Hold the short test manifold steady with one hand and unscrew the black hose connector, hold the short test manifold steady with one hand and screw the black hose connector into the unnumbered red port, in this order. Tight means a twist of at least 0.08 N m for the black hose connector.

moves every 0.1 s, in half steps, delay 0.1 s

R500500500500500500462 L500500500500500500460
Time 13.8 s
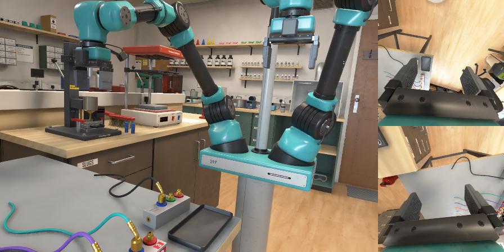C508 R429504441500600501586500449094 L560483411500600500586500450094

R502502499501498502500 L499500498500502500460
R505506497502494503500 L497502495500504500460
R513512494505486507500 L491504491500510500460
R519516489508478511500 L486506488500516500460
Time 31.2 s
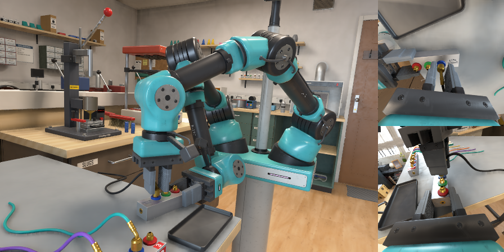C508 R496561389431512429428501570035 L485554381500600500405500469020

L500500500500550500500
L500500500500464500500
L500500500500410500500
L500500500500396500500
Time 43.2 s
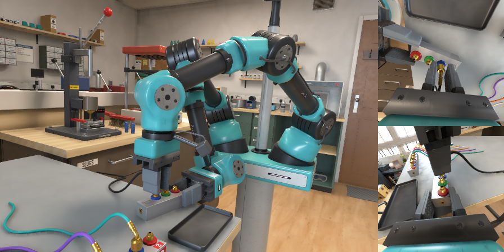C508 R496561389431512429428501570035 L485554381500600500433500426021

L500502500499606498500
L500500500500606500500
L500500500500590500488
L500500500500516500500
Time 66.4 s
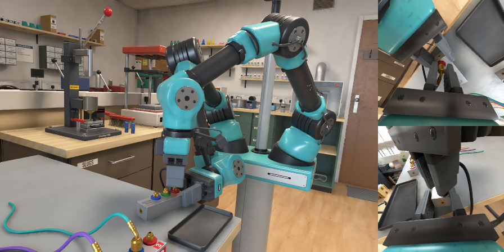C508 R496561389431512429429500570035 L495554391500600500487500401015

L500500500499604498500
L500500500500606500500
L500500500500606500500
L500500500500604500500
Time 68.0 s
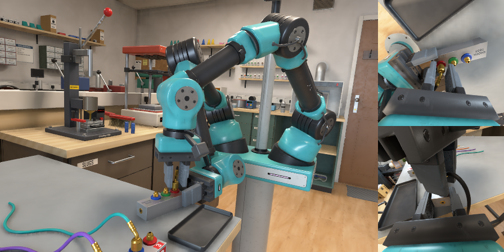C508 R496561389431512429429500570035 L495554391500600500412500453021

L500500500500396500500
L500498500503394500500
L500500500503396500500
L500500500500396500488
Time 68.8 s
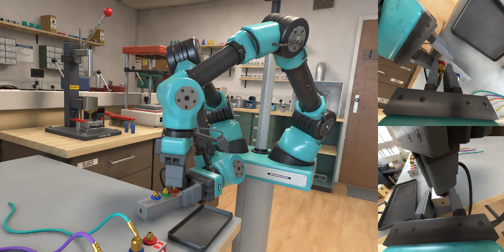C508 R496561389431512429429500570035 L495554391500600500464500407015

L500500500499606498500
L500500500500606500500
L500500500500604500500
L500500500500606500500
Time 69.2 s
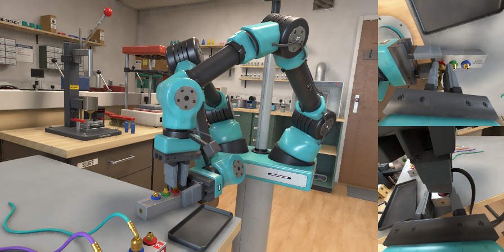C508 R496561389431512429429500570035 L495554391500600500408500462015

L500500500500578500510
L500500500500498500506
L500500500500428500500
L500500500500400500500
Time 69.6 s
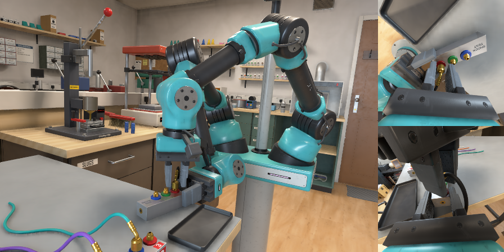C508 R496561389431512429429500570035 L495554391500600500405500468021

L500500500500396500500
L500500500500394500500
L500500500500394500500
L500500500500394500500
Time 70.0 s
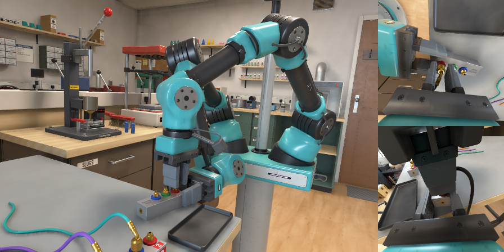C508 R496561389431512429429500570035 L495554391500600500457500410021

L500500500500402500488
L500500500500466500500
L500500500500550500500
L500500500500596500500
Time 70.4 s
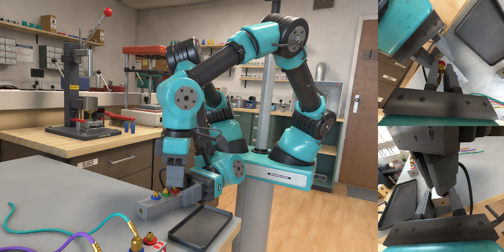C508 R496561389431512429429500570035 L495554391500600500479500402015

L500500500500606500500
L500500500500604500500
L500500500500604500500
L500500500500604500500
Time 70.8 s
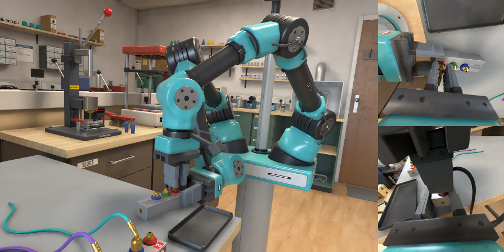C508 R496561389431512429429500570035 L495554391500600500415500447015

L500500500500606500500
L500500500500564500510
L500500500500482500506
L500500500500420500500
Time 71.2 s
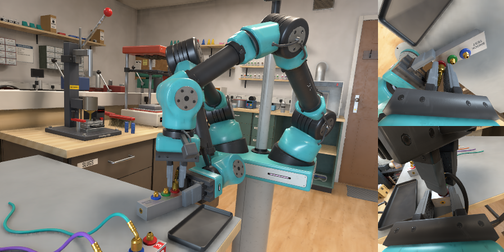C508 R496561389431512429429500570035 L495554391500600500402500482024

L500500500500396500500
L500498500500394500500
L500498500500394500500
L500500500500396500500
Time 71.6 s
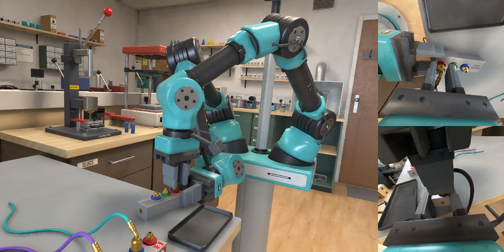C508 R496561389431512429429500570035 L495554391500600500444500417021

L500500500500396500500
L500500500500408500488
L498500501500482500500
L498500501500562500500
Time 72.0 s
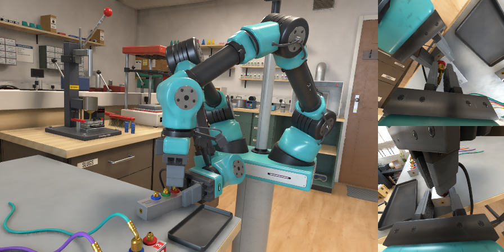C508 R496561389431512429429500570035 L495554391500600500492500400015

L500502500500600500500
L500502500500606500500
L500502500500606500500
L500502500500606500500
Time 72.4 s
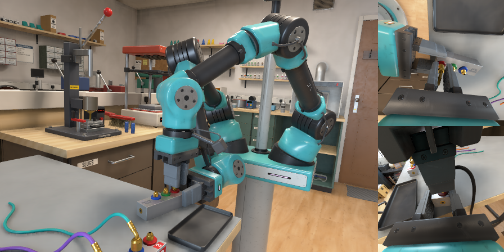C508 R496561389431512429429500570035 L495554391500600500424500434015

L500502500500606500500
L500502500500604500510
L500500500500548500506
L500500500500466500500
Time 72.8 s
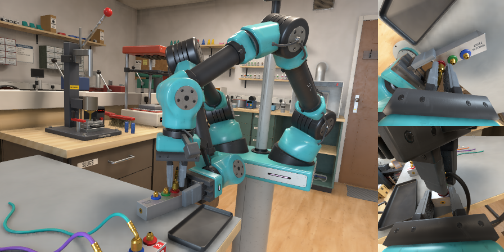C508 R496561389431512429429500570035 L495554391500600500400500492021

L500500500500412500500
L500500500500396500500
L500500500500394500500
L500500500500394500500
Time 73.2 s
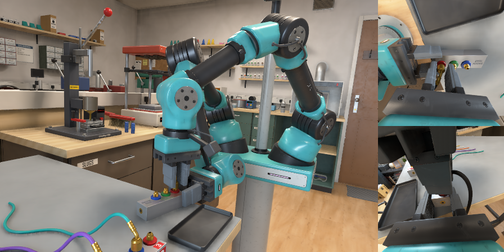C508 R496561389431512429429500570035 L495554391500600500431500428021

L500500500500394500500
L500500500500394500500
L500500500500420500488
L500500500500500500500
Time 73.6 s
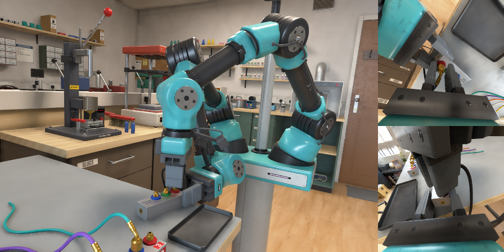C508 R496561389431512429428500570035 L495554391500600500496500400021

L500500500500574500500
L500500500500602500500
L500500500500606500500
L500500500500604500500
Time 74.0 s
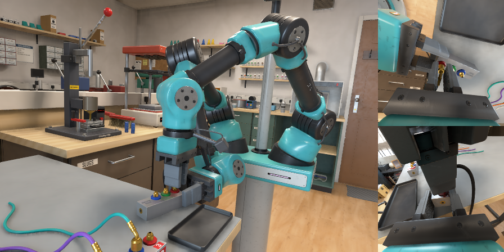C508 R496561389431512429429500570035 L495554391500600500436500423015

L500500500500606500500
L500500500500604500500
L498500501500602500500
L498500501500570500500
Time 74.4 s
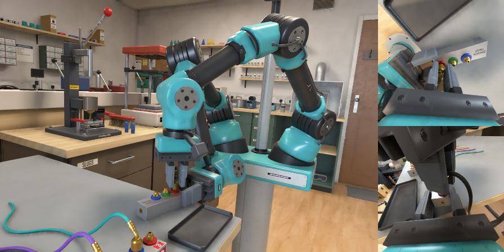C508 R496561389431512429429500570035 L495554391500600500400500491015

L500500500498528501500
hold
L500500500500500500500
hold
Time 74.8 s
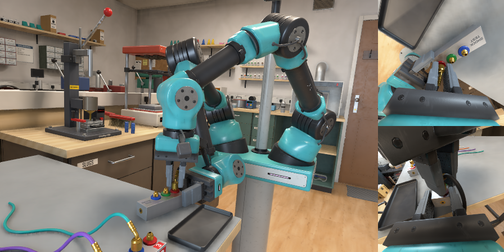C508 R496561389431512429429500570035 L495554391500600500400500504015

hold
L500500500500456500510
L500500500500410500506
L500498500501396502500
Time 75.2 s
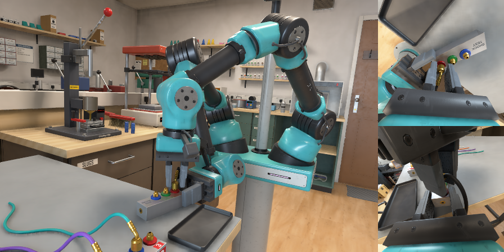C508 R496561389431512429429500570035 L495554391500600499404500471023

L500500500501396502500
L500500500502396499500
L500500500502396499500
L500500500500396500500
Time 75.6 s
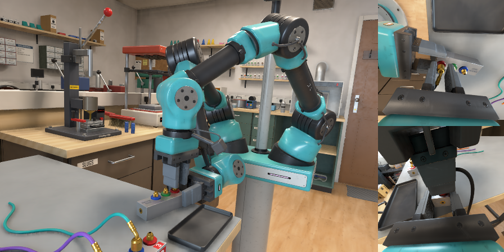C508 R496561389431512429429500570035 L495554391500600500454500411021

L500500500500398500488
L500500500500452500500
L500500500500536500500
L500500500500588500500
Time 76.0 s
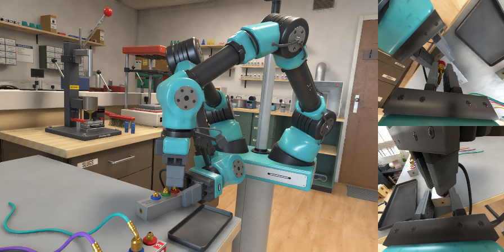C508 R496561389431512429429500570035 L495554391500600500481500402015

L500500500500604500500
L500500500500606500500
L500500500500606500500
L500500500500606500500
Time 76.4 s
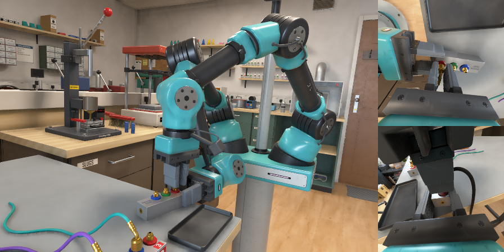C508 R496561389431512429429500570035 L495554391500600500423500436015

L500500500498604501500
L500500500498580501510
L500500500500498500506
L500500500500426500500
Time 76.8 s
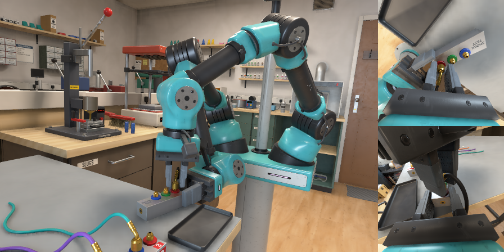C508 R496561389431512429429500570035 L495554391500600500401500485025

L500500500500400500500
L500500500500394500500
L500500500500396500500
L500500500501396502500
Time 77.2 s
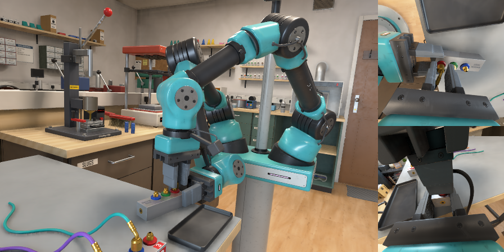C508 R496561389431512429428500570035 L495554391500600500433500426021

L500500500501396502500
L500500500502402499488
L500500500502466499500
L500500500500550500500
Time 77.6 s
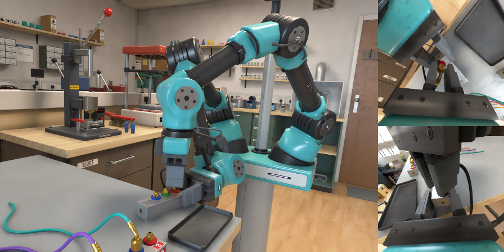C508 R496561389431512429429500570035 L495554391500600500493500400015

L500500500498594501500
L500500500500604500500
L500500500500604500500
L500500500500606500500
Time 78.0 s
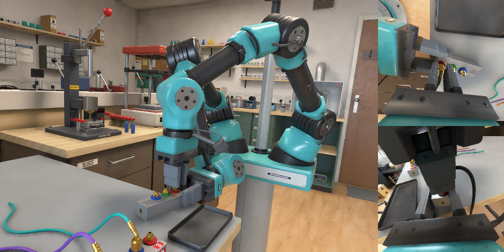C508 R496561389431512429429500570035 L495554391500600500427500432015

L500500500500604500500
L500500500498606501500
L500500500498564501510
L500500500500482500506
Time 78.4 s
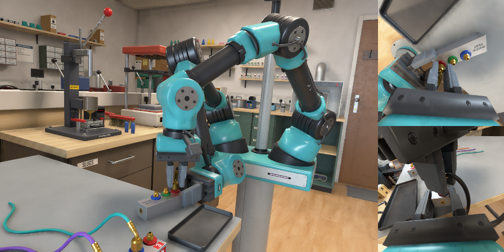C508 R496561389431512429429500570035 L495554391500600500400500493020

L500500500500418500500
L500500500500396500500
L500498500500396500500
L500500500500396500500
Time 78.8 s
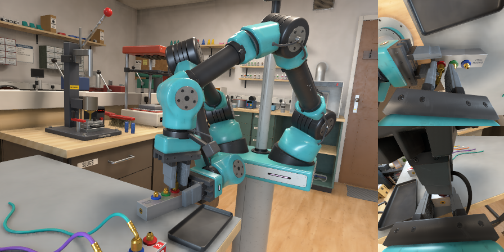C508 R496561389431512429429500570035 L495554391500600500422500438021

L500500500500396500500
L500500500501396502500
L500500500501410502488
L500500500502484499500
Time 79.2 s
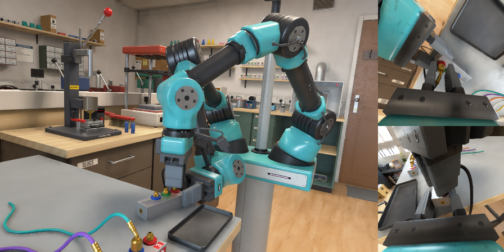C508 R496561389431512429428500570035 L495554391499600500495500400018

L500500500500562500500
L500500500500600500500
L500500500499606498500
L500500500500604500500
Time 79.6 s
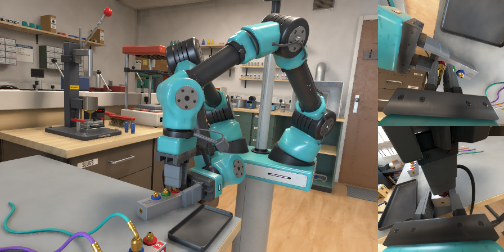C508 R496561389431512429429500570035 L495554391500600500439500421015

L500500500500604500500
L500500500498606501500
L500500500498606501510
L500500500500548500506
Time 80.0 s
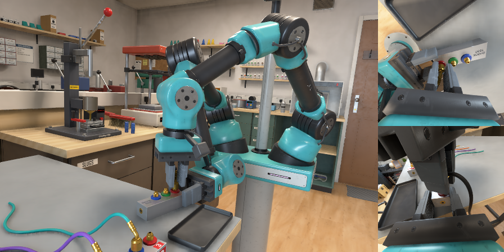C508 R496561389431512429429500570035 L495554391500600500401500489015

L500500500500464500500
L500500500500410500500
L500500500500396500500
L500500500500396500500
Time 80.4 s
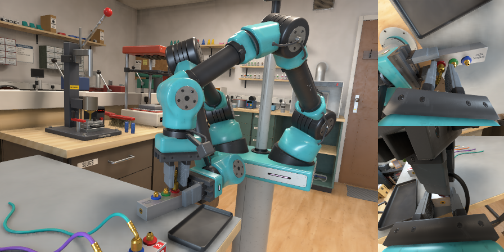C508 R496561389431512429428500570035 L495554391500600500418500443021

L498500501500394500500
L498500501501394502500
L500500500501394502500
L502500499502422499488
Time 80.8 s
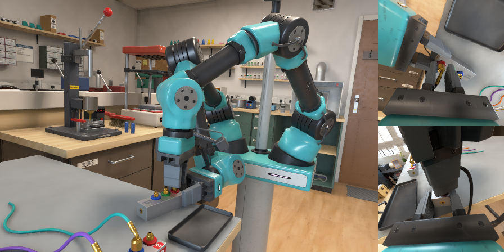C508 R496561389431512429428500570035 L495554391499600500484500401021

L500500500502502499500
L500500500500572500500
L500500500498600501500
L500500500500606500500
